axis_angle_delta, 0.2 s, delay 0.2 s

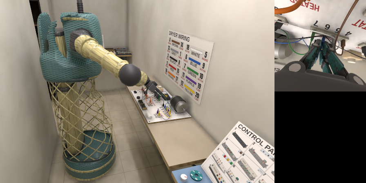R 674 -166 916, 69 12 -71, -18 98 0, 8. Base. Camera 347 -1450 1589, 9 89 -45, 100 -9 3

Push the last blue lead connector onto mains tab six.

position: 0.9 0.1 -0.1; rotation: 0.01 -1.00 0.00 0.5; gripper: 0.6
base: 0.0 0.0 0.0
